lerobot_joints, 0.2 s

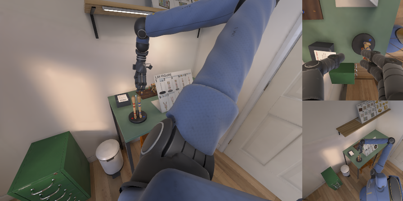R joints 33 135 -33 122 -65 38 -26, 368 -686 219, 13 9 -99, -68 73 -2, 40, tips 0 -32 176, 15 31 178, -15 31 178. Torso joints 581. Base. Head -72 32. Camera 78 -92 519, 27 -80 -53, -95 -31 0
{"j1.pos": 33.3, "j2.pos": 135.0, "j3.pos": -33.5, "j4.pos": 122.2, "j5.pos": -65.2, "j6.pos": 37.9, "j7.pos": -26.0, "grip.pos": 26, "thumb_x.pos": 0.0, "thumb_y.pos": -31.6, "thumb_z.pos": 176.1, "index_x.pos": 15.2, "index_y.pos": 30.8, "index_z.pos": 177.8, "middle_x.pos": -15.2, "middle_y.pos": 30.6, "middle_z.pos": 178.1, "t1.pos": 581.4, "forward.pos": 0.0, "left.pos": 0.0, "turn_left.pos": 0.0, "pan.pos": -71.8, "tilt.pos": 32.0}

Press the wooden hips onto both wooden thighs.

{"j1.pos": 29.5, "j2.pos": 133.3, "j3.pos": -34.3, "j4.pos": 116.1, "j5.pos": -64.5, "j6.pos": 35.0, "j7.pos": -31.2, "grip.pos": 27, "thumb_x.pos": 0.0, "thumb_y.pos": -31.9, "thumb_z.pos": 176.2, "index_x.pos": 15.2, "index_y.pos": 31.4, "index_z.pos": 177.7, "middle_x.pos": -15.2, "middle_y.pos": 31.4, "middle_z.pos": 178.0, "t1.pos": 581.3, "forward.pos": 0.0, "left.pos": 0.1, "turn_left.pos": 0.0, "pan.pos": -71.8, "tilt.pos": 32.0}
